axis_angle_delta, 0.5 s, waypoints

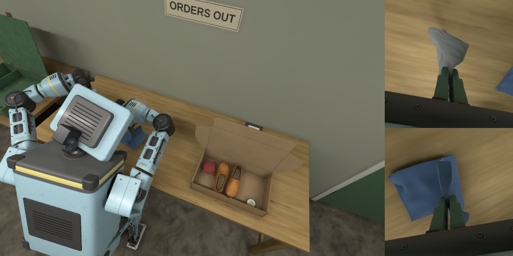R 465 -42 93, -7 -25 -97, -25 -93 26, 6. L 567 269 159, -1 0 -100, -12 -99 0, 4. Base. Camera -132 -517 1071, 60 10 -79, 24 -97 6

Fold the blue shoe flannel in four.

right position: 1.1 4.1 -2.9; rotation: -0.97 0.26 -0.01 6.2; gripper: 0.5
left position: 0.0 0.1 0.0; gripper: 0.4
base: 0.0 0.0 0.0
